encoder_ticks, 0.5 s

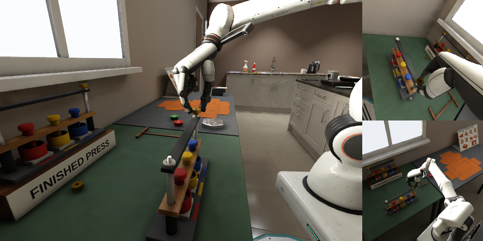R joints 29 -10 111 14 81 -89, 486 -75 200, -8 12 -99, 88 48 -1, 11, tips 21 45 176, 22 91 177, 9 64 89, -15 60 80, -31 59 72. Torso joints 411. Base. Camera 509 453 337, 4 -94 -33, -100 -4 0
2379,1932,3312,2208,2967,1040,11,21,45,176,22,91,177,9,64,89,-15,60,80,-31,59,72,411,0,0,2048

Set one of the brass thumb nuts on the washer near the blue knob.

2374,1923,3323,2209,2949,1043,0,23,53,174,23,85,176,9,64,89,-15,60,80,-31,59,72,411,0,0,2048
